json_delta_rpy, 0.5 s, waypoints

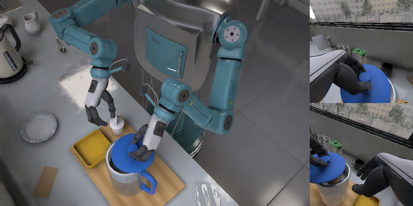R 540 56 1083, 3 46 -89, 100 -8 -1, 23, tips 15 28 124, 21 66 125, 4 66 125. L 571 189 1076, 36 -46 -82, -79 -62 0, 23, tips 15 -26 124, 22 -65 125, 4 -63 125. Camera 862 456 1860, -48 -33 -81, -59 81 3

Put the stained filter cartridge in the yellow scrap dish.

{"right": {"position": {"x": 42.8, "y": 96.3, "z": -39.9}, "rotation": {"roll": -0.1, "pitch": 0.0, "yaw": 0.3}, "thumb": {"thumb_x": 0.1, "thumb_y": 1.0, "thumb_z": 0.0}, "index": {"index_x": 0.0, "index_y": 0.2, "index_z": 0.1}, "middle": {"middle_x": 0.0, "middle_y": 0.4, "middle_z": 0.7}}, "left": {"position": {"x": -70.1, "y": 142.8, "z": 6.4}, "rotation": {"roll": -1.3, "pitch": 0.9, "yaw": -13.3}, "grip": 0.09, "thumb": {"thumb_x": 3.0, "thumb_y": -19.0, "thumb_z": -5.0}, "index": {"index_x": -1.0, "index_y": 12.6, "index_z": -3.8}, "middle": {"middle_x": -0.4, "middle_y": 5.4, "middle_z": -1.8}}}
